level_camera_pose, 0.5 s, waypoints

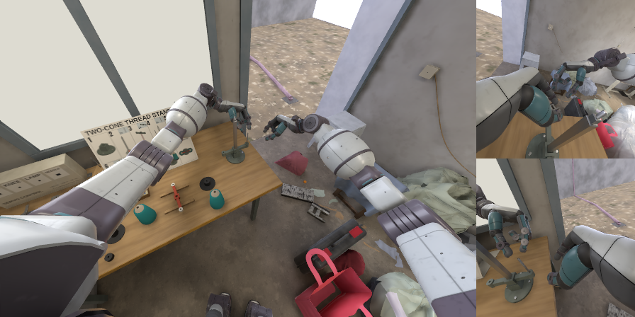R 154 619 665, -67 74 -4, -7 0 100, 21, tips 22 30 153, 23 87 154, 9 54 93. L 36 579 668, 43 62 -65, -80 -7 -60, 7, tips 21 -39 153, 23 -78 155, 9 -54 93. Base. Camera 752, 0 78 63, 100 0 0
R539655416433574496493500600021t500500500i500500500m500500500 L509645417543562435420493440007t500500500i500500500m500500500 B500500500

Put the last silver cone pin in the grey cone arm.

Ri500499500 L501628423559566453448487416008m500500499
